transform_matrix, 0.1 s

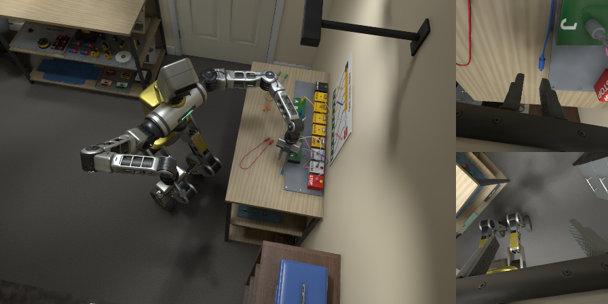R 339 -318 335, 0 0 -100, 0 -100 0, 110. L 543 223 92, 9 -36 -93, 97 25 -1, 26. Base. Camera 836 -627 1634, -30 39 -87, 77 64 3
right matrix: 1.000 0.001 0.000 0.339 0.001 -1.000 0.000 -0.318 0.000 0.000 -1.000 0.335; gripper: 0.110
left matrix: -0.237 0.968 0.087 0.543 0.897 0.252 -0.364 0.223 -0.374 -0.008 -0.927 0.092; gripper: 0.026
base: 0.000 0.000 0.000

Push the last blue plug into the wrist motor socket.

left matrix: -0.351 0.916 0.193 0.562 0.804 0.401 -0.439 0.209 -0.479 0.001 -0.878 0.067
